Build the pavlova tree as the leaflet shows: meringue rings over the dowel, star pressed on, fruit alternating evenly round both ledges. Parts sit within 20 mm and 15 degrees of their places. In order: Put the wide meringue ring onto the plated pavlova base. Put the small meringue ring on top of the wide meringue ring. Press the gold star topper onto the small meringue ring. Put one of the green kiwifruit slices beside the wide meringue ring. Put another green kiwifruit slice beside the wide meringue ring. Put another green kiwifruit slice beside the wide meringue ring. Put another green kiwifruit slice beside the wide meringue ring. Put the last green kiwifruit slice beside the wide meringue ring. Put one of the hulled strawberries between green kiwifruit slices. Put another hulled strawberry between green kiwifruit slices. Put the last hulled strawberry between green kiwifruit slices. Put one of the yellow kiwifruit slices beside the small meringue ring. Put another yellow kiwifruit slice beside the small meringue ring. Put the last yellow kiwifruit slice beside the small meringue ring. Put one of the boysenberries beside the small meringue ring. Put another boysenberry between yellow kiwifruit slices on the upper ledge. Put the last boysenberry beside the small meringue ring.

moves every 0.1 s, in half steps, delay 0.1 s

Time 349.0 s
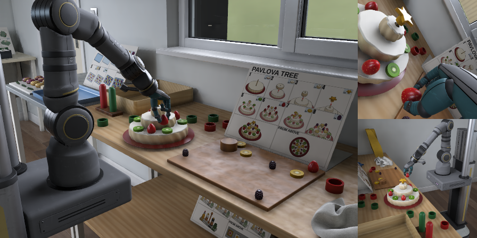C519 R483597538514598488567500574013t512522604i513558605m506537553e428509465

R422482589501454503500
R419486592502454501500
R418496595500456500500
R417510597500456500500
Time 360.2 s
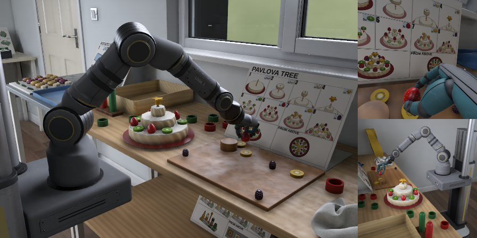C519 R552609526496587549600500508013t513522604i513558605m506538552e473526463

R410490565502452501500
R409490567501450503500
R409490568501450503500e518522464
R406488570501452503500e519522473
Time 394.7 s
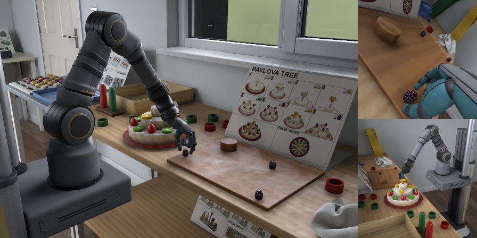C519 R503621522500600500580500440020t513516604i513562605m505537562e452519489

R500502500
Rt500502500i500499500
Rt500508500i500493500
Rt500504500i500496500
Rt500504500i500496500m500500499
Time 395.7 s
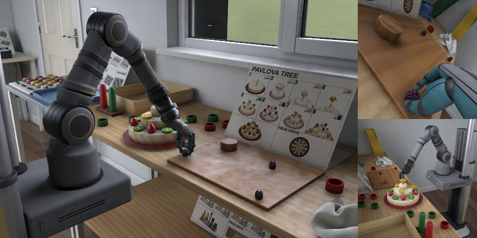C519 R503622523500600500580500440009t513524604i513555605m506536562e452519489

Rt500506498i501493498m500500497
hold
Rt500508498i501493498m500500497
Rm500500497
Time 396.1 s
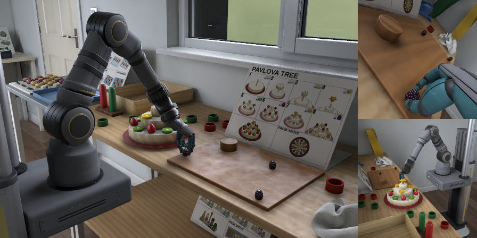C519 R503622523500600500580500440008t513524604i513554605m506537560e452519489

hold
Rm500500497
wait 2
R499478502500498500500m500500498
R497458509500492500500
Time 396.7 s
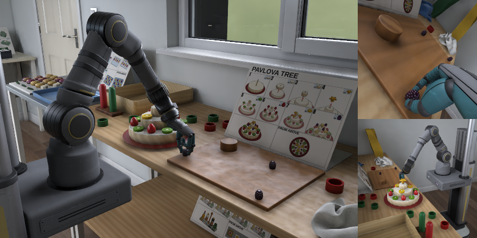C519 R503622523500600500580500440007t513525604i513554605m506537556e452519489

R484442530500482500500
R470438551500470500500m500501499
R460444566500460500500
R459452570500456500500
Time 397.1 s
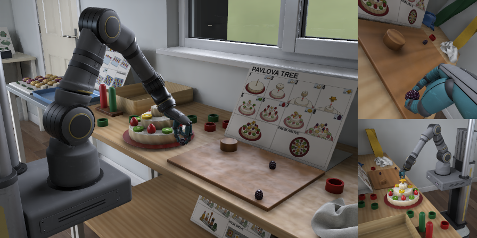C519 R500613528500600500586500450008t513525604i513554605m506537554e448516486

R462460569500456500500
R464464568500456500500
R463466565500456500500
R463468565500454500500
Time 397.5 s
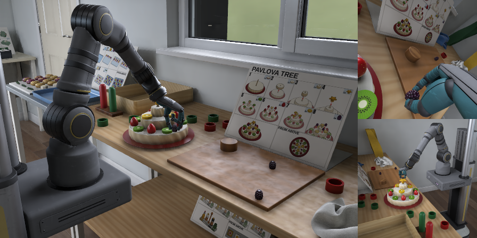C519 R493606540500600500597500474008t513525604i513554605m506538554e444514484

R462468567500454500500
R462468569500456500500
R458470572499456502500
R458476574500458500500
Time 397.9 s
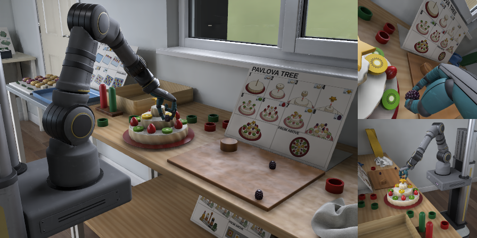C519 R487600552501600500600499501008t513525604i513554605m506538554e442514484

R462494567502466501500
R472512553502474501500
R482524532
R493530514500492500500t501505499i501495499
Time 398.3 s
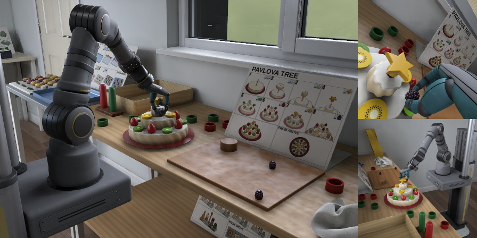C519 R480600563500600500598500520008t513525604i513554605m506538554e442515487

R499522504t500502500i500498500
Rt500499500i500501500
Rt500499500i500501500
Rt500498500i500502500
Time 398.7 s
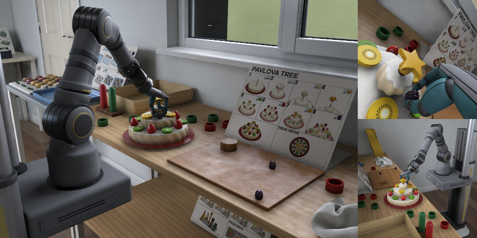C519 R480603564501600500597500522010t513524604i513555605m506538554e443516489

Rt500498500i500502500
Rt500497500i500503500
Rm500499502
Rt500498500i500502500m500499505
Rm500500505
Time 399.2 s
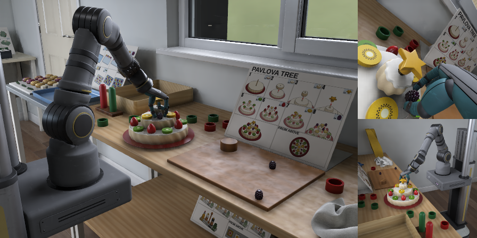C519 R480603564501600500598500522014t513521604i513558605m506537555e443516489

Rt500499500i500501500m500500505
Rt500499500m499500504
hold
hold
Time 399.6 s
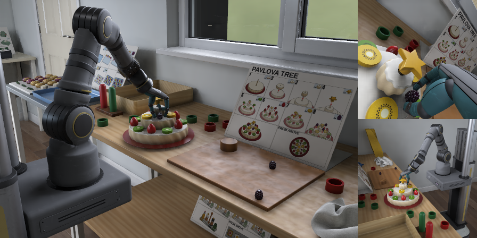C519 R480603564501600500598500522016t512520604i513559605m505536561e443516489

R501474498m500500501
R507452494t500497500i499503500
R532446476500494500500
R562464453499490502500i500502500
R589486433499488502500
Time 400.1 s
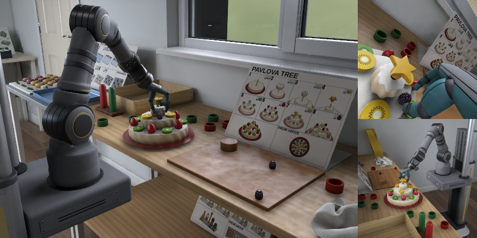C519 R481597563501600500597499523018t512518604i513562605m505536562e442514486

R603504423500486500500
R606514420500484500500
R607518418500484500500
R607520418500482500500
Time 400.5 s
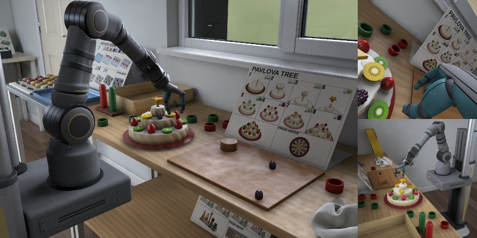C519 R497597551500600500595500531020t512517604i513562605m505536562e442512479

R607520418500482500500
R607520418500480500500
R607520418501480498500e553510473
R607520418501480498500
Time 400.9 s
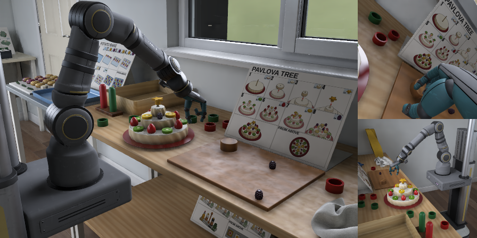C519 R515600537500600499591501541020t512517604i513562605m505536562e446512475

R607520418501480498500
R607520418500480500500
R607520418500480500500
R607520418502480501500
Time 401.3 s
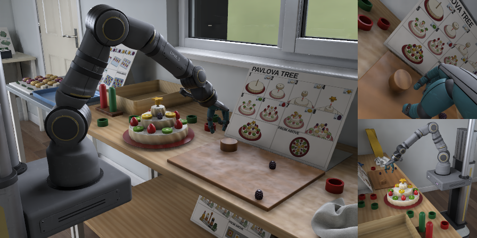C519 R533604523500600499586500552020t512517604i513562605m505536562e458516468

R607520418503482499500
R607522418501482498500
R605522419501484498500
R598520425500486500500
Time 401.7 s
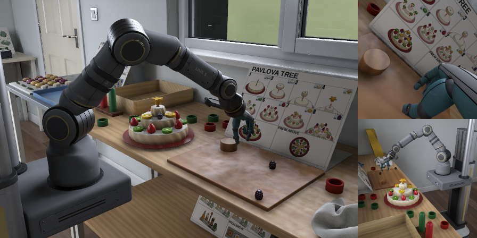C519 R551607510500600500579500561020t512517604i513562605m505536562e472525455

R589518433500488500500
R572514444
R555512456501494498500
R531506473
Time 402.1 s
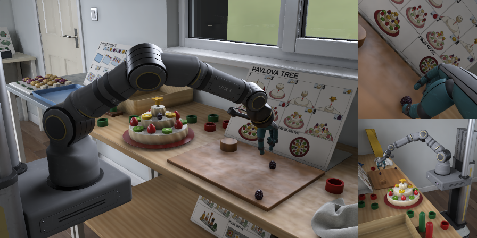C519 R567611498499600500574501567020t512517604i513562605m505536562e482538448

R515504488
hold
hold
hold
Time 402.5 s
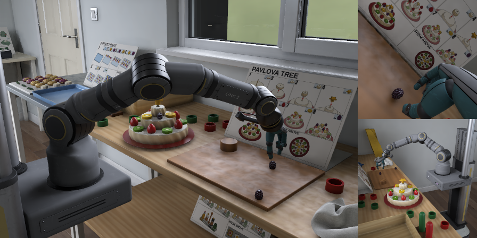C519 R571612494500600500573500568020t512517604i513562605m505536562e484542446

hold
hold
R499498502
R499498504
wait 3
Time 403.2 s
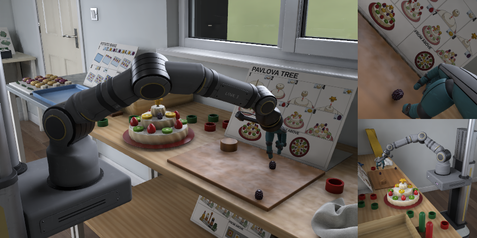C519 R571612495500600500574500568020t512517604i513562605m505536562e484542447

R499512508
R500526517e509516503
R498542523
R499546521
R499544515
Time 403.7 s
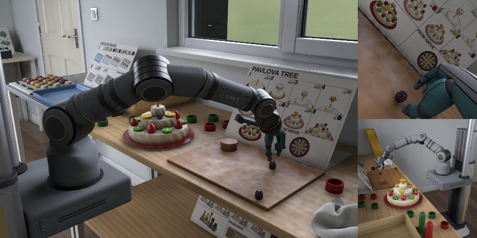C519 R571615497500600500574500568020t512517604i513562605m505536562e485544447

R499536508
hold
R500510500
hold
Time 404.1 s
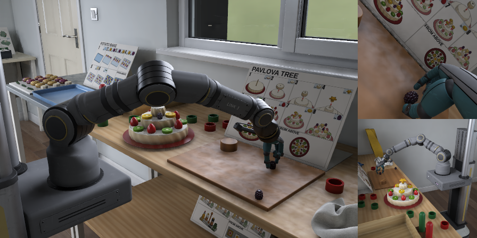C519 R571622499500600500574500568020t512517604i513562605m505536562e487547448

Rt501503500i500497500
Rt501505500i500495500
Rt500505500i499495500
Rt500504500i500494500
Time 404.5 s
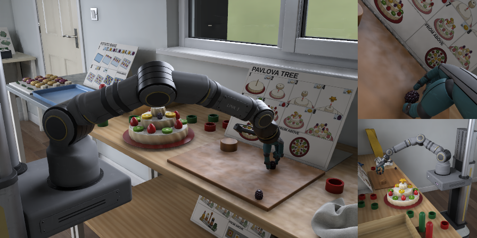C519 R571622498500600500574500568017t513519604i513560606m505536562e487547448

Rt500504500i500494500
hold
Rt500503500
Rt500502500i500496499
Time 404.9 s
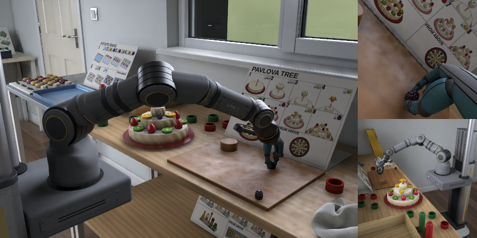C519 R571622498500600500574500568010t513523604i513554606m505536562e487547448

Rt500506498i501492497m500500498
Ri501491497m500500497
Rt500508498i501491498
Ri501493498m500500497
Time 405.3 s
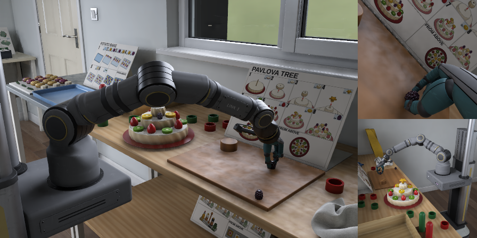C519 R571622498500600500574500568008t513523604i513552605m505537560e487547448

hold
Rt501508498i501493498m500500497
hold
hold
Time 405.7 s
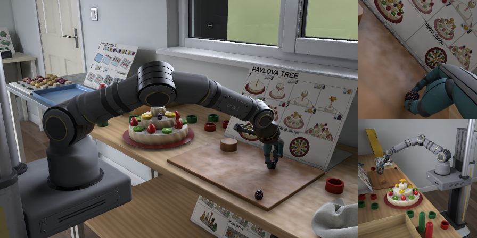C519 R571622498500600500574500568008t513524604i513552605m505537557e487547448

R493478506498496499500m500500498
R486456516500492500500
R461444541500482500500
R435448566500472500500m500501498
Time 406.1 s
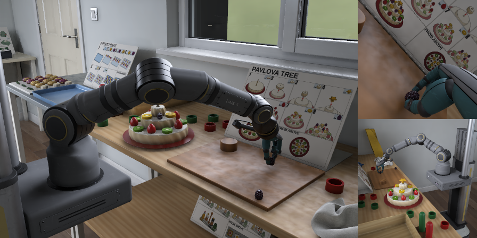C519 R569618500500600500572500570008t513524604i513552605m505537555e486545448

R416458584499462502500
R408464592499456502500
R408472594499454502500
R411476591500454500500
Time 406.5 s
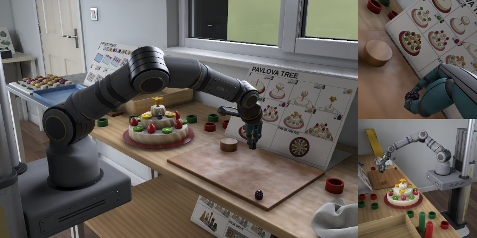C519 R555611514500600500555500584008t513524604i513552605m505538553e483539449

R415478586500452500500
R418480583502452501500
R419482581501452503500e510510512
R421482580499452502500e513514518
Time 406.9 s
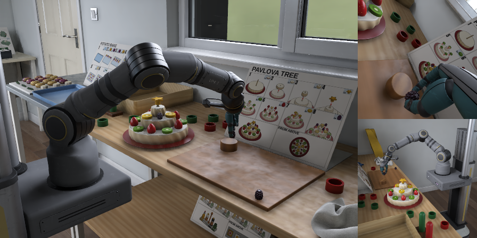C519 R541607529501600500529500596008t513524604i513552605m505538553e482537451

R425482577500452500500
R425482577500454500500
R425482577502454501500
R424480578499454502500
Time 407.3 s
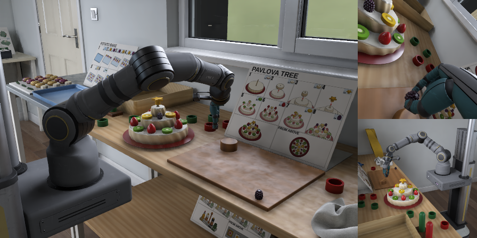C519 R528604542501600500502500600008t513524604i513552605m505538553e484539454

R422482578499452502500
R422480578500452500500
R420482579502452501500
R416480584502452501500
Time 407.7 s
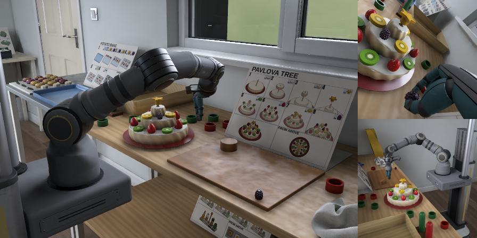C519 R514601555500600499473501596008t513524604i513552605m505538553e486541463

R412480589499454502500
R408482592500454500500
R411486591500458500500
R415492586502462501500
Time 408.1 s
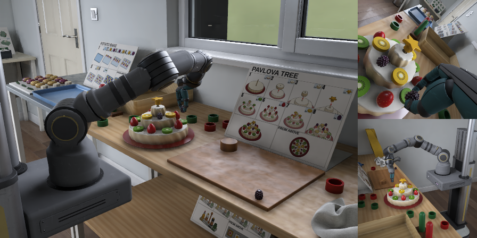C519 R499598571500600500448500585008t513524604i513552605m505538553e486545476

R426504573502470501500
R442518558502476501500
R464530534500486500500e494530538
R484534515t500506499i501494499
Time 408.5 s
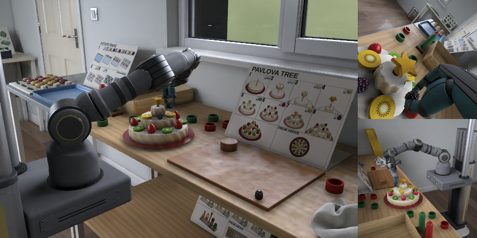C519 R487599583500600500433500575008t513524604i513552605m505538553e483549490

R497526503t500502500i500498500
Rt500499500i500501500
Rt500499500
Rt500498500i500502500
